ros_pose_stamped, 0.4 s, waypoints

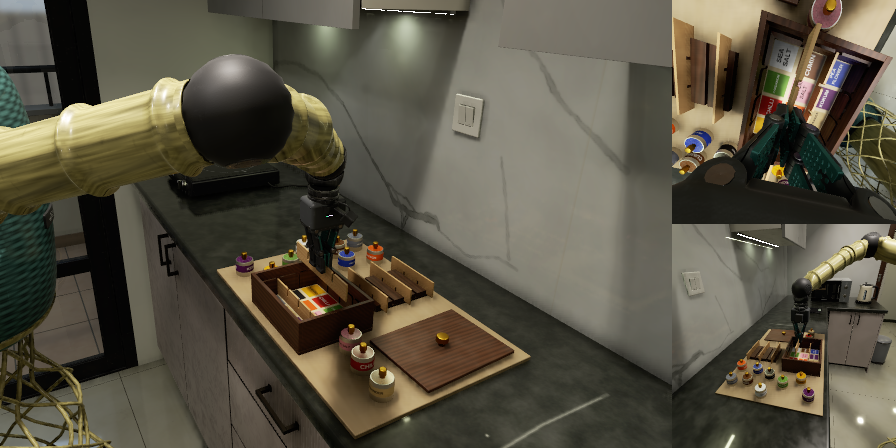R 710 -36 138, -1 5 -100, -96 -28 -1, 3. Base. Camera 458 -1013 656, 26 88 -39, 96 -27 3
pose: {position: {x: 0.7104, y: -0.0360, z: 0.1384}, orientation: {x: -0.799, y: 0.601, z: 0.017, w: 0.017}}
gripper: {position: 0.0030}
base: {forward: 0.0000, left: 0.0000, turn_left: 0.000}

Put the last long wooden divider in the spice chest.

pose: {position: {x: 0.7122, y: -0.0380, z: 0.1134}, orientation: {x: -0.799, y: 0.601, z: 0.012, w: 0.009}}
gripper: {position: 0.0000}
